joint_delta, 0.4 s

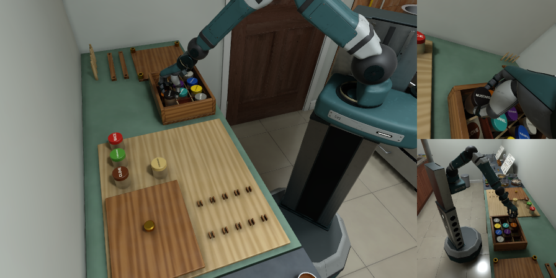R joints 77 49 90 3 9, 229 -643 120, 10 -1 -99, 10 -100 2, 30, tips 15 15 125, 15 77 125, 6 45 67. Torso joints 750. Base. Camera 921 7 767, -60 -40 -70, -56 83 1

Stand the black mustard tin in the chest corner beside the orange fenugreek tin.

R500552485461500485t501505499i500495499m500500500
